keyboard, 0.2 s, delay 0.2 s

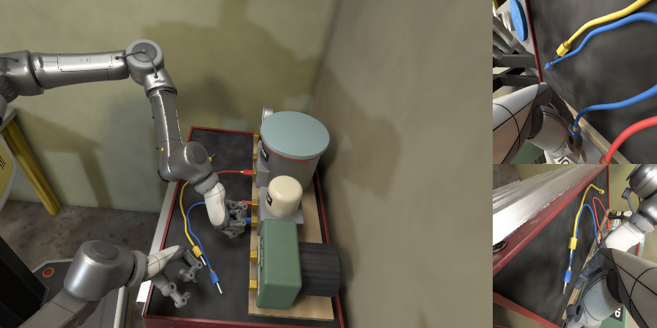R -49 697 284, 68 66 -32, 28 17 94, 16, tips 16 28 122, 17 73 124, 7 47 80, -11 44 71. L 69 715 484, 83 53 18, 5 -38 92, 3, tips 18 -37 122, 19 -64 122, 7 -48 68, -11 -47 60. Base. Camera 759, 7 71 70, 100 -10 0

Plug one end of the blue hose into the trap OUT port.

R> a1 r1 L> a1 r1 x3
